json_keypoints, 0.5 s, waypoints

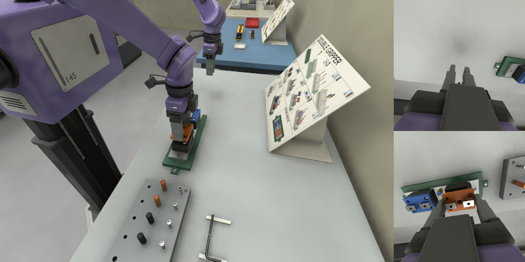R 423 -22 102, 0 -1 -100, 4 -100 1, 71. L 428 342 122, 0 0 -100, 0 -100 0, 21. Base. Camera 580 -408 471, -20 71 -68, 96 27 0
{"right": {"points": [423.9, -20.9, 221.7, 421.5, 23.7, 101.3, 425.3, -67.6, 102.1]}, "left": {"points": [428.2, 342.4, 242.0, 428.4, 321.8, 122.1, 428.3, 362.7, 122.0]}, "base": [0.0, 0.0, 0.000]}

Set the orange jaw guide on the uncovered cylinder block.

{"right": {"points": [422.9, -21.5, 213.1, 420.9, 19.1, 93.1, 423.9, -62.2, 93.1]}, "left": {"points": [428.4, 342.0, 242.1, 428.5, 321.4, 122.1, 428.4, 362.3, 122.1]}}
